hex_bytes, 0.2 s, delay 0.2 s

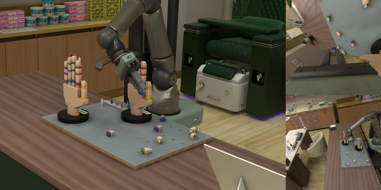R 11 485 1596, 57 69 -44, -26 67 70, 18. Base. Camera 670, 1 30 95, 100 -3 0

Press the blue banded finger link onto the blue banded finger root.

7D784F70D88A7E69C0FFF800800800
